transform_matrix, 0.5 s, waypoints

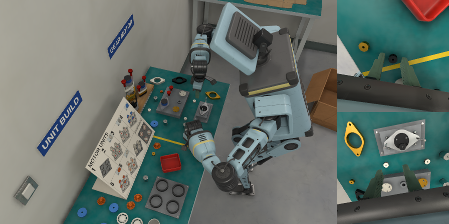R 386 -55 126, 0 0 -100, 15 99 0, 42. L 390 262 21, 0 0 -100, 75 -67 0, 34. Base. Camera 364 1060 1395, 11 -60 -79, -99 -13 -4
right matrix: -0.989 0.151 0.002 0.386 0.151 0.989 -0.005 -0.055 -0.003 -0.005 -1.000 0.126; gripper: 0.042
left matrix: 0.666 0.746 -0.001 0.390 0.746 -0.666 0.003 0.262 0.001 -0.002 -1.000 0.021; gripper: 0.034
base: 0.000 0.000 0.000

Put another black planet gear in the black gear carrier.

right matrix: -1.000 -0.024 -0.005 0.479 -0.024 1.000 -0.005 -0.194 0.005 -0.004 -1.000 0.111; gripper: 0.064
left matrix: 0.666 0.746 0.001 0.390 0.746 -0.666 0.004 0.262 0.003 -0.002 -1.000 0.016
